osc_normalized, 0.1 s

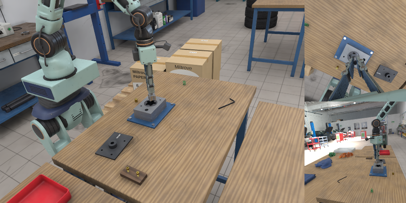R 434 112 1014, 0 0 -100, 69 -73 0, 11. Base. Camera 928 -589 1477, -49 69 -53, 85 52 -11

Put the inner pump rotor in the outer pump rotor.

[-0.011, 0.005, -0.024, 0.000, 0.000, 0.000, 1.00, 0.000, 0.000, 0.000]
